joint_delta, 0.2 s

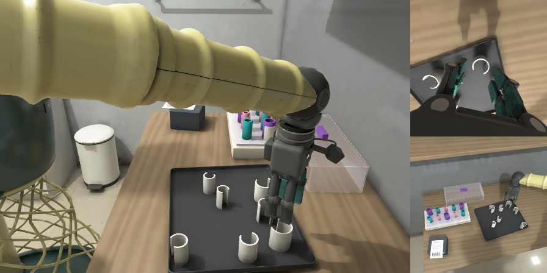R joints 132 55 37 101 110 70 -108, 730 -424 111, 0 1 -100, -65 -76 -1, 57. Torso joints 555. Base. Camera 488 -895 526, 15 87 -47, 99 -17 0

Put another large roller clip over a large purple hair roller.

R486503494501490483511500 B500500500
